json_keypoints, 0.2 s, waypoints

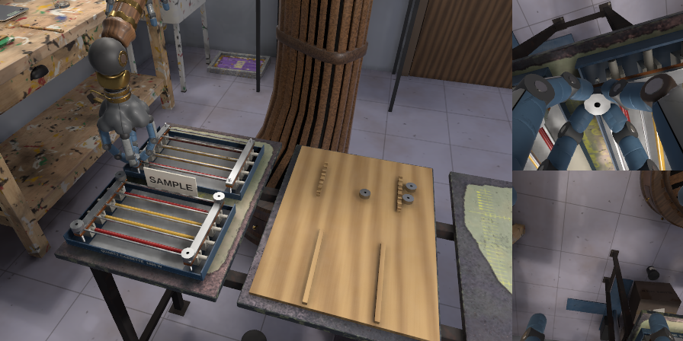R 462 -353 236, 0 0 -100, 0 100 0, 195, tips 0 -110 179, 109 0 179, 0 109 179, -109 0 179. L 776 174 68, 0 0 -100, -46 -89 0, 20, tips 0 19 179, 20 0 178, -1 -20 179, -20 0 178. Camera 1049 1027 730, -48 -59 -65, -77 63 -1
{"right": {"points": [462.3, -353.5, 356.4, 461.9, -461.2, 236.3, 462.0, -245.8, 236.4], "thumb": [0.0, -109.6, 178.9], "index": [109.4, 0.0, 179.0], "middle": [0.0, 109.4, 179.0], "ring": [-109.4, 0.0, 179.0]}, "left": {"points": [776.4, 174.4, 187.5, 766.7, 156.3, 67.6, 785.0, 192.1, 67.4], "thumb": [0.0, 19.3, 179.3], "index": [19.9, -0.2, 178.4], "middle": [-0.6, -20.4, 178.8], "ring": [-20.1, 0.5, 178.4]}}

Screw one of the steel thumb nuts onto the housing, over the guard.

{"right": {"points": [462.3, -353.4, 356.3, 462.0, -461.0, 236.3, 462.1, -245.6, 236.4]}, "left": {"points": [777.6, 174.7, 188.7, 767.1, 166.9, 68.7, 786.5, 182.7, 68.6], "thumb": [0.0, 5.9, 172.1], "index": [3.0, 1.2, 169.0], "middle": [0.7, -1.8, 168.2], "ring": [-2.6, -0.3, 168.7]}}
